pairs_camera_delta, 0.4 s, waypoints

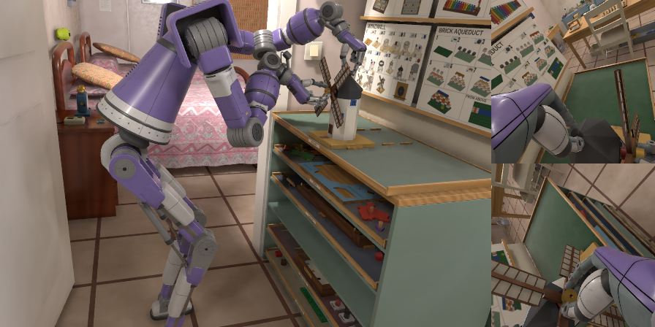R 282 -255 1410, 96 -5 28, 10 98 -18, 20, tips 16 27 125, 24 62 126, 6 63 125, -11 43 56. L 372 -327 1411, -5 94 35, -83 -23 51, 4, tips 15 -31 124, 16 -57 126, 7 -45 62, -10 -43 56. Base. Camera 1235, 5 -94 -35

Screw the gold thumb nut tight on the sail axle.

R: position x=-4 y=-1 z=-1 rotation rx=-50.9 ry=+2.5 rz=-16.0 grip=+8 thumb thumb_x=+0 thumb_y=-4 thumb_z=+0 index index_x=+0 index_y=+6 index_z=+0 middle middle_x=+0 middle_y=+6 middle_z=+0 ring ring_x=+0 ring_y=-1 ring_z=+2 | L: position x=+0 y=+2 z=+1 rotation rx=+0.1 ry=-0.6 rz=+0.1 grip=-4 thumb thumb_x=+1 thumb_y=-10 thumb_z=-3 index index_x=+2 index_y=+12 index_z=-4 middle middle_x=+0 middle_y=+1 middle_z=+1 ring ring_x=+0 ring_y=+0 ring_z=+0 | base forward=+1 left=-1 turn_left=+0.0
